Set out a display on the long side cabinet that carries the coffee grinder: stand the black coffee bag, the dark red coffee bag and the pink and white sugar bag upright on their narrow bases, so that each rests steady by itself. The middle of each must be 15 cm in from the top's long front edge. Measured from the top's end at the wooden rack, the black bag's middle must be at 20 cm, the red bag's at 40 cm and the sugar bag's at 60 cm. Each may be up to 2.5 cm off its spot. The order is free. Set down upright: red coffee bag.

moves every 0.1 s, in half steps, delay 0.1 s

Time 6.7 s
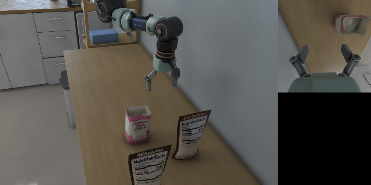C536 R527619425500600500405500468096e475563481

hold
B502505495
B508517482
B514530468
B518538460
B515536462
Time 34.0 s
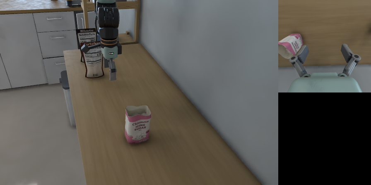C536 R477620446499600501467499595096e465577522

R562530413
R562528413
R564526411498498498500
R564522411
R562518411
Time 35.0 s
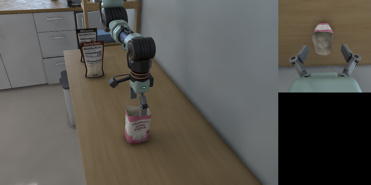C536 R505630407499600500467499594096e478573479

hold
hold
R500500498
R500504498
R500524500
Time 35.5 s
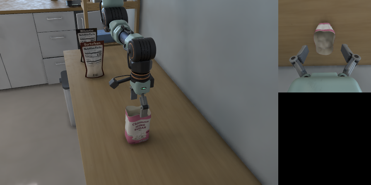C536 R505630406500600500467500594096e478572478

R500548502
R500568500
R500576500
R500562500
R500538500
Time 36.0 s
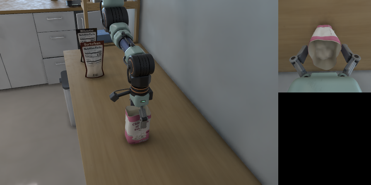C536 R505645407500600501467499594096e479572477

R500518498
R500506500
hold
R500500500500502500463
hold
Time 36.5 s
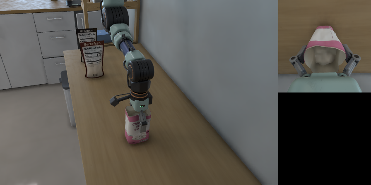C536 R505649406500600500467500594096e479571476

R500500500
hold
hold
hold
R500500500
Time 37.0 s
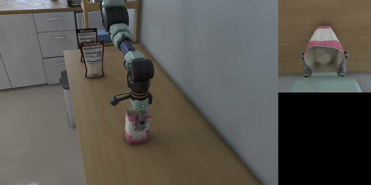C536 R505649406500600500467500595061e479571476

R500482500
R500462500
R502464496
R502480494
hold
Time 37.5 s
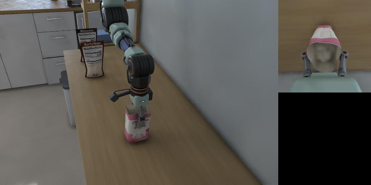C536 R505644407500600500467500595060e478572477

hold
R502492498500500500495
hold
R502494498500500500494
hold
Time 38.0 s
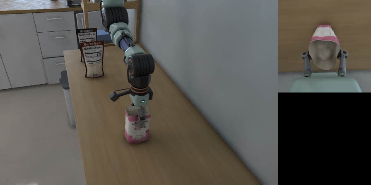C536 R505644407500600500467499595059e479572477

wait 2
R491492514
R478488533
R463486556500500500500
R457476566
R450480578
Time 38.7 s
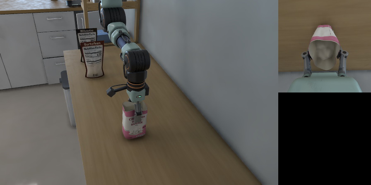C536 R501642413500600500467500595059e475575485

R446490585
R442496591
R444496589
R444496587
R442498589
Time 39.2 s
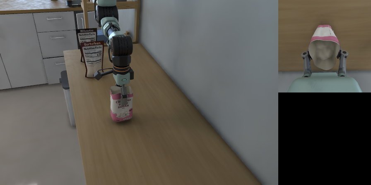C536 R486640436500600500467500595059e466578510

R442498589
R442496591
R444496589
R444498587
R450504578
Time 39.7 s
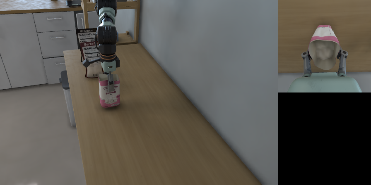C536 R471640460500600500467501595059e465573536

R457508566
R470514547
R479518531
R491516512
R494510504
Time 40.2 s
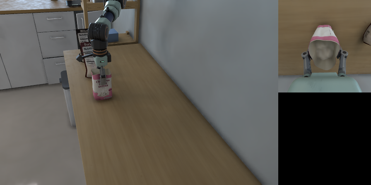C536 R461644475500600500467500594059e475567549

R496512504
hold
hold
R496516504502500500537
hold
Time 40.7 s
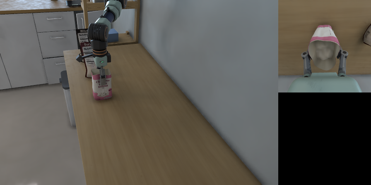C536 R461644475500600499467501595059e475567549

R496510504
R500492500
R500466500
R500438500
R500412500
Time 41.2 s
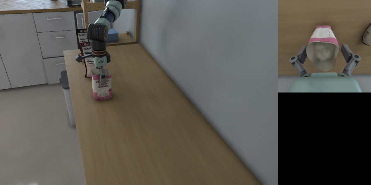C536 R461643476500600500467500595096e476567549

R500396498
R500392498
R500406500
R500444500
R500480500
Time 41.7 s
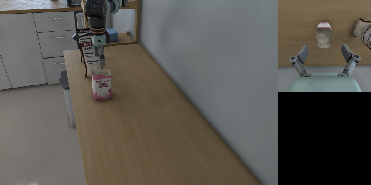C536 R461617476500600500467500595096e476566551

hold
hold
hold
hold
hold
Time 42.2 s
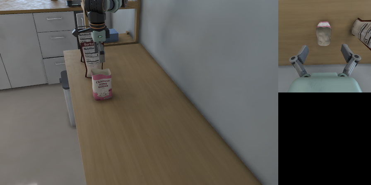C536 R461615476500600500467500595096e476566550

hold
hold
hold
hold
hold
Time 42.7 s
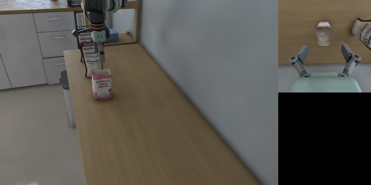C536 R461615476500600500467500595096e476566550

done
